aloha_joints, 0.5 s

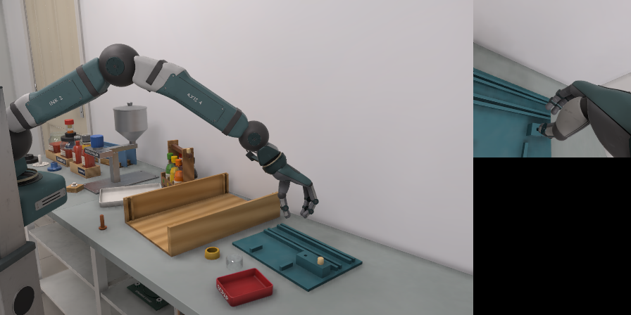R joints 76 53 72 18 -10, 242 -696 140, -10 -4 -99, 37 -93 0, 29, tips 15 25 125, 24 69 126, 6 69 125. Torso joints 642. Base. Camera -744 -767 555, 94 22 -26, 23 -97 0
[1.328, 0.923, 1.253, 0.312, -0.174, 0.30, 0.015, 0.025, 0.125, 0.024, 0.069, 0.126, 0.006, 0.069, 0.125, 0.642, 0.000, 0.000, 0.000]

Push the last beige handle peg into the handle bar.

[1.425, 1.151, 0.906, 0.422, -0.228, 0.31, 0.015, 0.025, 0.125, 0.024, 0.069, 0.126, 0.006, 0.069, 0.125, 0.642, 0.000, 0.000, 0.000]
